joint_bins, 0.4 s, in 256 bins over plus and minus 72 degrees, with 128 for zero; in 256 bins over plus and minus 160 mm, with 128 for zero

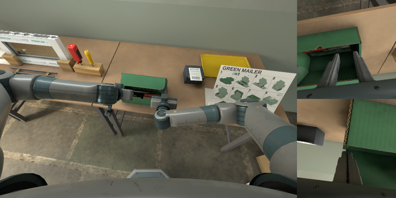R joints 49 25 -99 109 -24 -96 103, 627 -98 103, 93 -14 -33, 14 99 -1, 2. L joints 67 39 -99 127 23 -80 88, 571 121 135, 61 -11 -79, 17 98 0, 36. Torso joints 806. Base. Head 0 56. Camera 126 0 738, 56 0 -83, 0 -100 0

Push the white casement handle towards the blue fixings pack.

130 128 137 132 143 126 125 0 124 123 126 108 124 142 125 72 128 128 128 128 128 128
